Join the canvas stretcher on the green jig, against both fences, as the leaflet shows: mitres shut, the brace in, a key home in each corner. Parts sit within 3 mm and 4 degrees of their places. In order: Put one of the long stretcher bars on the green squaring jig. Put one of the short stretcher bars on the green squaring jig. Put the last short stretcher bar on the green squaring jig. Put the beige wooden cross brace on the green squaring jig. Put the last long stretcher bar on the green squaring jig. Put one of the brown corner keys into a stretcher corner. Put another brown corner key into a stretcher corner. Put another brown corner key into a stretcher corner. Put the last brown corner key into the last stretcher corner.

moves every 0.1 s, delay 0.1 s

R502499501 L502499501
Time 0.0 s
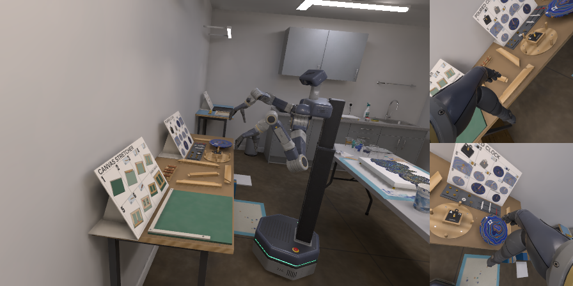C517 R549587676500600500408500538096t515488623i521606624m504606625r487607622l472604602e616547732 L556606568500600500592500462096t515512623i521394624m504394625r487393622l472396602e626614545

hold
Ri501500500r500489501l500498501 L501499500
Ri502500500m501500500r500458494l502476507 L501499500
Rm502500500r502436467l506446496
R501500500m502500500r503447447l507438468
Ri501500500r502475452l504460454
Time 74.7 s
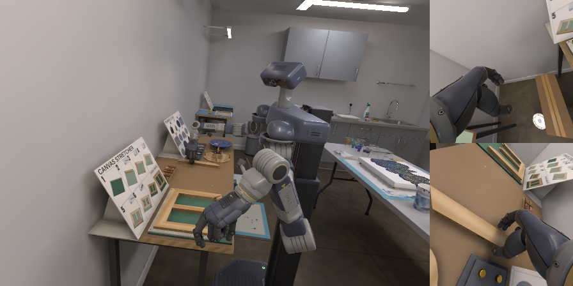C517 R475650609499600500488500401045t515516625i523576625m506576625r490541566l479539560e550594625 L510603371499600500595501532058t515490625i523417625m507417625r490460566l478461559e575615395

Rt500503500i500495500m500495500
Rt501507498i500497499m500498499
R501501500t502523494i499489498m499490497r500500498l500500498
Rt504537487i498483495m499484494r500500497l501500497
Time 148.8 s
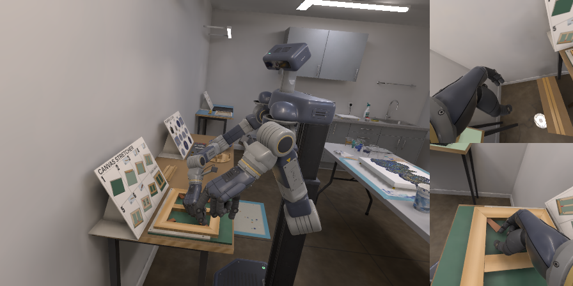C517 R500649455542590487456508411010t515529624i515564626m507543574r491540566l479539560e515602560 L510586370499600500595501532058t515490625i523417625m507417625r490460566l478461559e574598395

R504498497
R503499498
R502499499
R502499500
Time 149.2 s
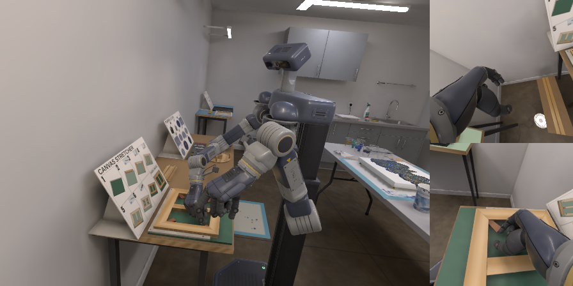C517 R501649454542590487456508411010t515529624i515564626m507543574r491540566l479539560e515602559 L510586370499600500595501532058t515490625i523417625m507417625r490460566l478461559e574598395

hold
R500497502
R498493504
R496485507
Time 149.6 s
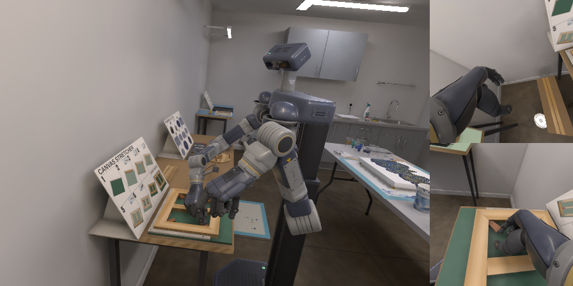C517 R501648454542590487456508411010t515529624i515564626m507543574r491540566l479539560e515602559 L510586370499600500595501532058t515490625i523417625m507417625r490460566l478461559e574598395

R496480508
R497483505e493492504
R499489502
R501494501
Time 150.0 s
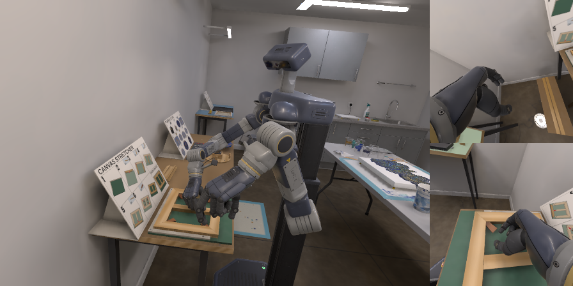C517 R499641456541590487456507411010t515529624i515564626m507543574r491540566l479539560e513599561 L510586370499600500595501532058t515490625i523417625m507417625r490460566l478461559e574598395

R502497501
hold
R501499501
hold
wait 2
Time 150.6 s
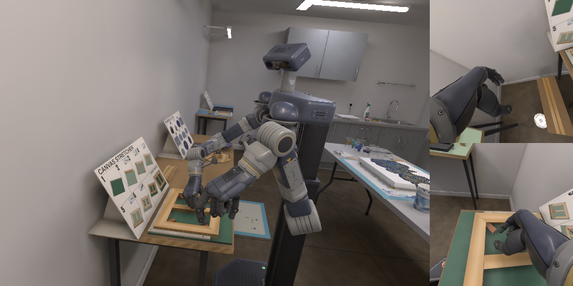C517 R499640456542590487456508411010t515529624i515564626m507543574r491540566l479539560e512599561 L510586370499600500595501532058t515490625i523417625m507417625r490460566l478461559e574598395

R500487505501500502500t500492500i500508500
R498475512501499504500t500483500i500517500
R493468526502497508500t500476500i500524500
R489467539504496513500
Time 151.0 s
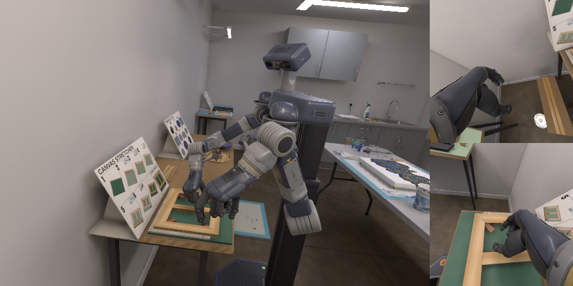C517 R497633460538592488457507410026t515519624i515575626m507543574r491540566l479539560e511597563 L510586370499600500595501532058t515490625i523417625m507417625r490460566l478461559e574598395

R487469548505495516500e497483534
R487473552505494517500e500483538
R487477550505494516500t500499500
R488482545505495515500
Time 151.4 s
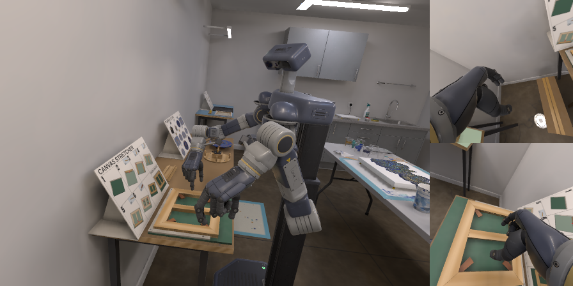C517 R490621480515599496462502407047t515504624i515589626m507543574r491540566l479539560e510591578 L510586370499600500595501532058t515490625i523417625m507417625r490460566l478461559e574598395

R491487533504497511500
R495492521502498507500
R499496510
R500498504
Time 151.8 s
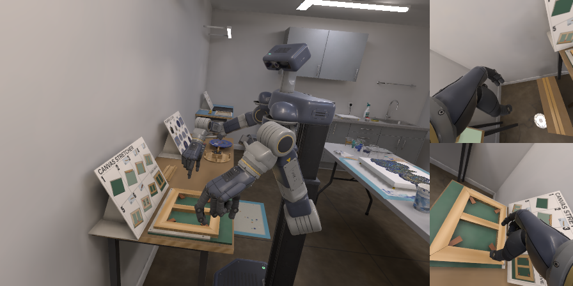C517 R485616493500600500466500406048t515504624i515589626m507543574r491540566l479539560e513588588 L510586370499600500595501532058t515490625i523417625m507417625r490460566l478461559e574598394

hold
hold
hold
R503503501500494499500t500508500i500493500
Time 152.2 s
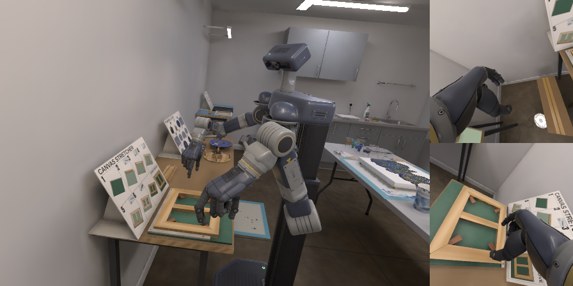C517 R485616493500600500466500406047t515504624i515589626m507543574r491540566l479539560e513588589 L510586370499600500595501532058t515490625i523417625m507417625r490460566l478461559e574598394

R505508500500487497500t500512500i500489500
R506513499499480494500t500512500i500489500
R507516498500475492500t500510500i500489500
R508518498501472491500t500509500i500488500e490496484
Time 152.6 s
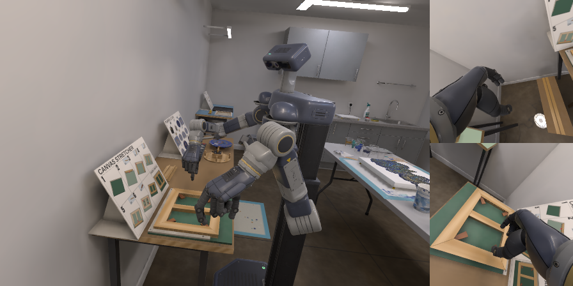C517 R487620493507600501488502401031t515515624i515579626m507543574r491540566l479539560e513589588 L510586370499600500595501532058t515490625i523417625m507417625r490460566l478461559e574598394

R509518497501471491500t500509500i500487500e487495479
R509518497502471492500t500509500i500493500e485495473
R509518497503471492500t500499500e484494468
R509518497505472492500t501510498i502487497m500500499r499501498l500500499
